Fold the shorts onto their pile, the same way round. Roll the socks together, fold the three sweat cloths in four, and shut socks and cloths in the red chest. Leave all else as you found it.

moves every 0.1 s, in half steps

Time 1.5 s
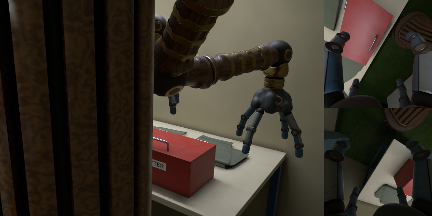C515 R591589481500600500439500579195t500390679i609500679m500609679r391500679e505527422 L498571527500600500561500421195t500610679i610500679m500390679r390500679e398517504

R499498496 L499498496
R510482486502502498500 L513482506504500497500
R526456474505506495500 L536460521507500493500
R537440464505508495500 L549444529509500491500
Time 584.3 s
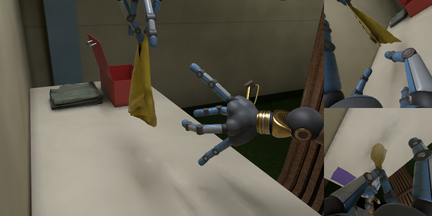C522 R486526465501600500593500536000t500499679i616500677m503513685r384500677e512466566 L526578431414518547548500588060t500540679i646500658m500460679r360500663e685577363

hold
hold
hold
hold
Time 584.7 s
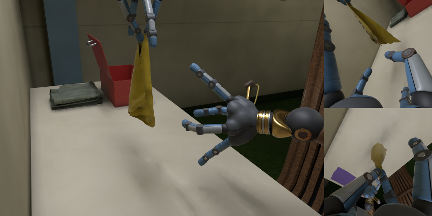C522 R486526465501600500593500536000t500499679i616500677m503513685r384500677e512466566 L526578431414518547548500588060t500540679i646500658m500460679r360500663e685577363

hold
hold
hold
hold
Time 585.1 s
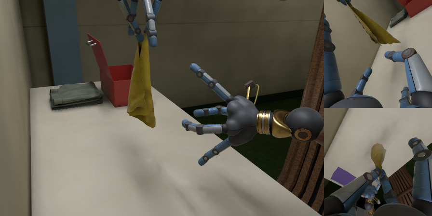C522 R486526465501600500593500536000t500499679i616500677m503513685r384500677e512466566 L526578431414518547548500588060t500540679i646500658m500460679r360500663e685577363

hold
L480496513502500503500t500496500m500505500
L460490527504502505500t500490500m500510500
L451488534502502506500t500494500m500506500
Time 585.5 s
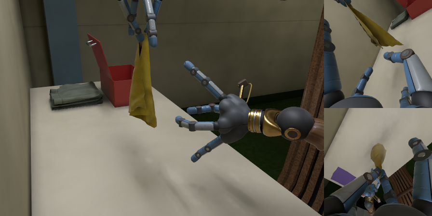C522 R486526465500600500593500536000t500499679i616500677m503513685r384500677e512466566 L520577435414515549549500587048t500533679i646500658m500466679r360500663e680579364

L449490533502502506500t500494498i498500502m500509497r495500496
L452488533503502508500t500499500i500500499m500502500r494500495
L454488532503502508500t500499500i500500499m500503499
L452488530505502506500t500492497i498500502m500512495r499500499
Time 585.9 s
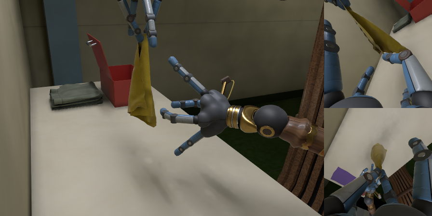C522 R486526465501600500593500536000t500499679i616500677m503513685r384500677e512466566 L509575442414510551551500586041t500531678i642500661m500470678r355500659e667583369

L456488528504500505500t500499501i503500497m500501501r499500498
L475492517502500503500t500499500i504500496m500501500r499500499
L495496507t500494497i501500499m500509496r503500502
Lt500501500i503500497m500499500r498500499
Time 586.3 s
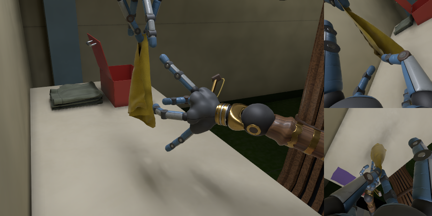C522 R486526465501600500593500536000t500499679i616500677m503513685r384500677e512466566 L504574445415508551552499586027t500525676i641500662m500478675r356500659e661584372

Lt500494498i502500498m500509497r503500503
R504498499 Lt500504503i505500495m500493504r497500498
Lt500499500i504500496m500501500r501500500
L502498499t500494497i501500499m500509495r503500503
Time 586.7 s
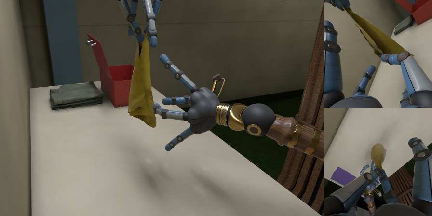C522 R486526465501600500593500536000t500499679i616500677m503513685r384500677e512466566 L504574445414508551551500586029t500526677i640500662m500477677r357500660e661584372

Lt500502501i505500496m500496502r498500498
Li508500493
Li508500493
Li504500496r498500498
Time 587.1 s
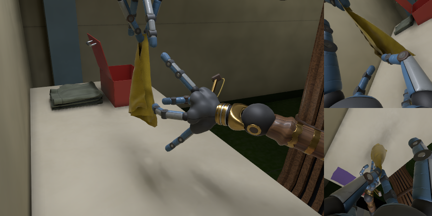C522 R486526465501600500593500536000t500499679i616500677m503513685r384500677e512466566 L504574445414508551551500586034t500527678i646500657m500473679r354500658e661584372

hold
L494498499
L479498499
L468498498
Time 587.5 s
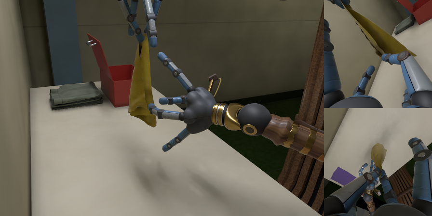C522 R486526465501600500593500536000t500499679i616500677m503513685r384500677e512466566 L500573445415508551551499586035t500528679i646500657m500473679r354500657e658584372

L465496497
L472496500e464492493
L483500504
L489500506
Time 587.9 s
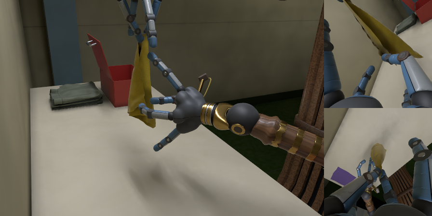C522 R486526465501600500593499536000t500499679i616500677m503513685r384500677e512466566 L494574445415508552552499586035t500528679i646500657m500473679r354500657e651582371

L491500507
L489500506
L488500507
L487500506
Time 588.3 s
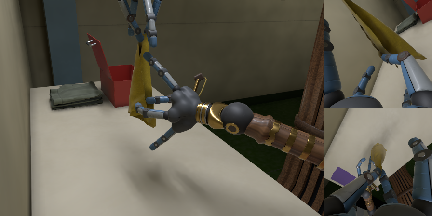C522 R486526465501600500593500536000t500499679i616500677m503513685r384500677e512466566 L490574447415508551552499586035t500528679i646500657m500473679r354500657e648583373

L488502507
L488502507
L487502510
L491502507
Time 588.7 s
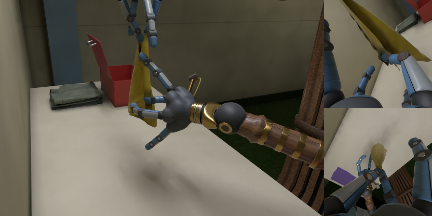C522 R486526465501600500593500536000t500499679i616500677m503513685r384500677e512466566 L487575449415508551552500586035t500528679i646500657m500473679r354500657e644582374

hold
hold
hold
hold
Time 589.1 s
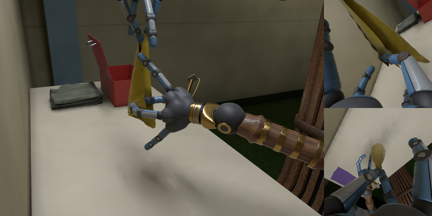C522 R486526465501600500593500536000t500499679i616500677m503513685r384500677e512466566 L487575449414508551551500586035t500528679i646500657m500473679r354500657e644583375

hold
L503498498
hold
hold
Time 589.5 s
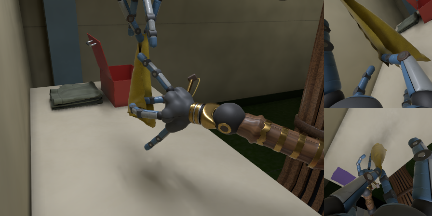C522 R486526465501600500593500536000t500499679i616500677m503513685r384500677e512466566 L487575449414508551551500586035t500528679i646500657m500473679r354500657e644582374

hold
hold
hold
hold
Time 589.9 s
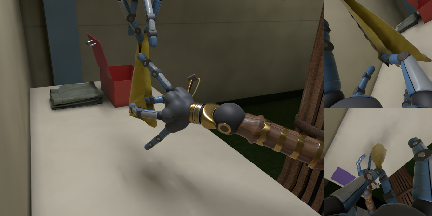C522 R486526465501600500593500536000t500499679i616500677m503513685r384500677e512466566 L487575449414508551551500586035t500528679i646500657m500473679r354500657e644582374

hold
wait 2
L504498502t500496500m500505500
L505498506
L503498508t500496500m500505500
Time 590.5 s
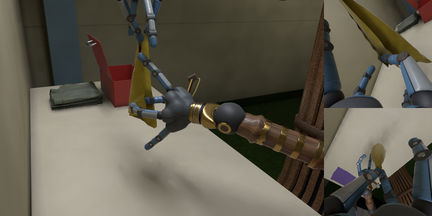C522 R486526465501600500593500536000t500499679i616500677m503513685r384500677e512466566 L487575449414508551551500586030t500525679i646500657m500475679r354500657e644583375

L503498508t500496500m500505500
L505498506t500496500m500505500
L505498506t500496500m500505500
L504498505t500496500m500506499
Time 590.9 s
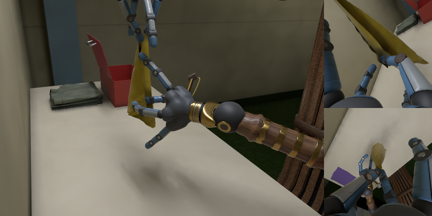C522 R486526465501600500593500536000t500499679i616500677m503513685r384500677e512466566 L487575451414508551551499586020t500520679i646500657m500481679r354500657e644584377

L503498508t500496500m500506499
L503498508t500496500m500505500
L505498506t500496500m500505500
Lt500496500m500505500
